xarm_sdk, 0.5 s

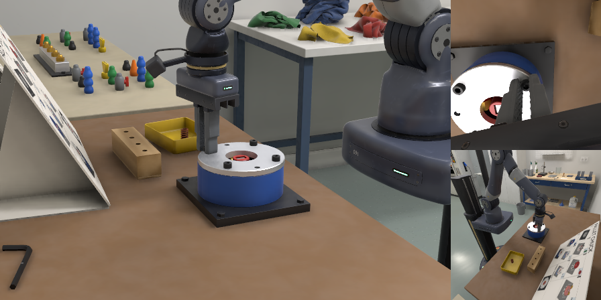R 486 -44 947, 0 0 -100, 10 -99 0, 12. Base. Camera 1042 947 1329, -48 -81 -33, -86 51 0
arm.set_servo_cartesian([485.5, -44.5, 947.1, 179.9, 0.3, 5.8])
arm.set_gripper_position(93)
base.move(0.0, 0.0, 0.0)

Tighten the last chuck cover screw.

arm.set_servo_cartesian([484.4, -44.0, 947.4, 179.8, 0.1, -54.7])
arm.set_gripper_position(0)
base.move(0.0, -0.1, 0.0)
